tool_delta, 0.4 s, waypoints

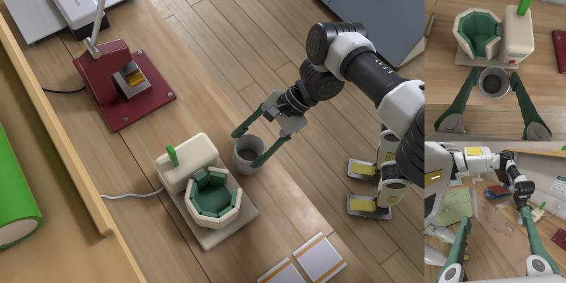R 409 469 683, -8 29 -95, -97 -26 1, 124. L 84 764 322, -55 78 -30, -48 0 88, 77. Camera 869, -1 91 41, 100 1 0

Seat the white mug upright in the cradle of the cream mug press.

R500500500 L506500493500500500491
